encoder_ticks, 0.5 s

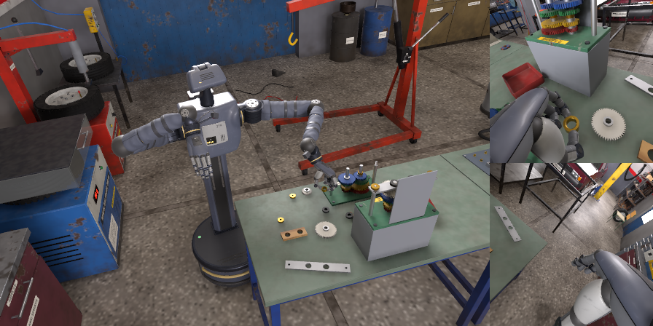R joints 116 39 -77 108 -96 99 -112, 493 -127 411, 0 0 -100, 100 0 0, 96, tips 15 -12 123, 21 106 124, 4 106 125, -13 107 122, -28 104 102. L joints 77 75 -83 114 45 -64 106, 568 375 151, 32 -29 -90, -67 -74 0, 11, tips 18 -29 106, 17 -65 108, 7 -44 64, -10 -42 57, -22 -41 52. Torso joints 715. Base. Camera 1597 -272 1230, -77 21 -60, 33 94 -9
3372,2495,1176,3281,960,3171,770,96,15,-12,123,21,106,124,4,106,125,-13,107,122,-28,104,102,2924,2907,1099,3341,2558,1322,3251,11,18,-29,106,17,-65,108,7,-44,64,-10,-42,57,-22,-41,52,715,0,0,2048

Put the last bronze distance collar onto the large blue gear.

3372,2495,1176,3281,959,3172,771,96,15,-12,123,21,106,124,4,106,125,-13,107,122,-28,104,102,2918,3106,1137,3313,2715,1447,3029,0,18,-32,105,17,-61,106,7,-44,65,-10,-42,58,-22,-41,52,715,0,0,2048
